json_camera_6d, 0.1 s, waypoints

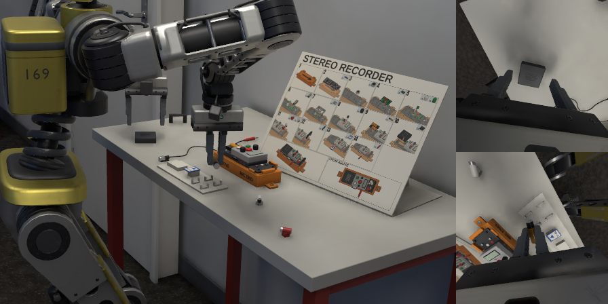R -29 16 1632, -5 94 33, -98 2 -19, 13. L -220 -84 1923, -4 96 27, 99 0 13, 76. Base. Camera 615, 4 -94 -33
{"right": {"position": [-0.029, 0.016, 1.632], "rotation": [0.182, 0.332, -0.926, -0.982, 0.017, -0.187], "gripper": 0.013}, "left": {"position": [-0.220, -0.084, 1.923], "rotation": [-0.129, -0.269, 0.955, 0.991, 0.002, 0.134], "gripper": 0.076}, "base": [0.000, 0.000, 0.000]}

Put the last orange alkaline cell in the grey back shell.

{"right": {"position": [-0.026, 0.003, 1.637], "rotation": [-0.042, 0.328, -0.944, -0.998, -0.057, 0.024], "gripper": 0.007}, "left": {"position": [-0.219, -0.084, 1.923], "rotation": [-0.131, -0.270, 0.954, 0.991, 0.002, 0.137], "gripper": 0.076}, "base": [0.000, 0.000, -0.001]}
